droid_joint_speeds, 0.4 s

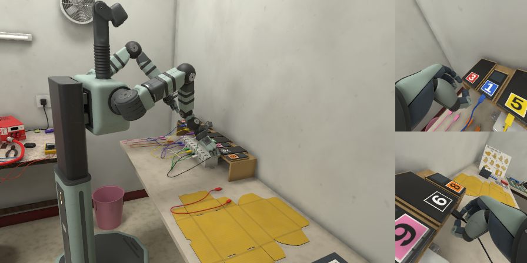R joints 119 0 16 107 58 0 113, 494 -315 95, 44 -12 -89, -25 -97 1, 4, tips 14 27 90, 15 51 92, 5 37 62, -8 34 56. L joints 134 -2 27 105 43 11 70, 593 135 202, 41 -29 -87, -58 -82 0, 11, tips 14 -23 90, 15 -56 92, 5 -36 62, -8 -34 55. Torso joints 753. Base. Camera -411 -1117 647, 65 68 -33, 74 -67 8

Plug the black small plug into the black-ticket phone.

[0.00, 0.00, 0.00, 0.00, 0.00, 0.00, 0.00, 0.97, 0.000, 0.000, -0.002, 0.002, -0.005, -0.003, 0.000, -0.001, -0.005, 0.000, 0.000, -0.005, 0.00, 0.00, 0.00, 0.00, 0.00, 0.00, 0.00, 0.86, 0.000, 0.000, 0.000, 0.000, 0.000, 0.000, 0.000, 0.000, 0.000, 0.000, 0.000, 0.000, 0.000, 0.000, 0.000, 0.000]
